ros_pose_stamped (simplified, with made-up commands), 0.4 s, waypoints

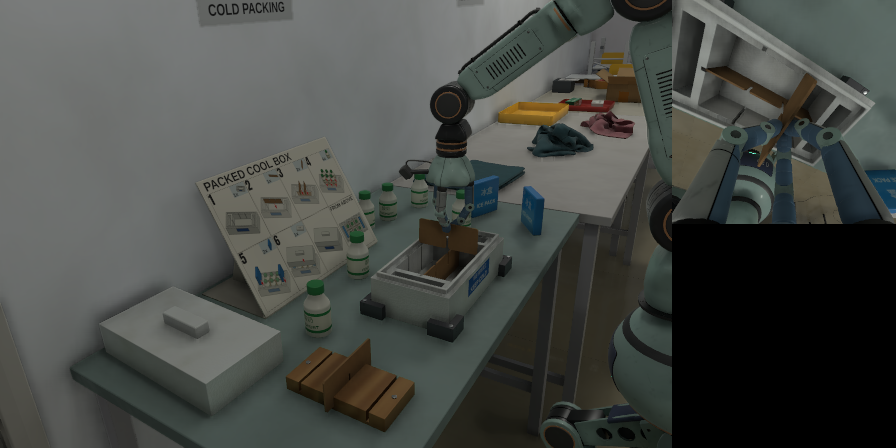R 367 62 139, 0 2 -100, -1 -100 -2, 1, tips 0 -10 146, 7 3 146, -6 4 146. Base. Camera -36 1012 566, 55 -75 -38, -82 -57 -6
pose: {position: {x: 0.3673, y: 0.0619, z: 0.1390}, orientation: {x: -1.000, y: 0.003, z: 0.001, w: 0.008}}
gripper: {position: 0.0007}
thumb: {thumb_x: 0.0000, thumb_y: -0.0104, thumb_z: 0.1465}
index: {index_x: 0.0067, index_y: 0.0034, index_z: 0.1457}
middle: {middle_x: -0.0061, middle_y: 0.0036, middle_z: 0.1457}
base: {forward: 0.0000, left: 0.0000, turn_left: 0.000}

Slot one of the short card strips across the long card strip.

pose: {position: {x: 0.3665, y: 0.0619, z: 0.1324}, orientation: {x: -1.000, y: 0.005, z: 0.005, w: 0.012}}
gripper: {position: 0.0000}
thumb: {thumb_x: 0.0000, thumb_y: 0.0009, thumb_z: 0.1406}
index: {index_x: -0.0013, index_y: -0.0056, index_z: 0.1397}
middle: {middle_x: 0.0019, middle_y: -0.0065, middle_z: 0.1387}
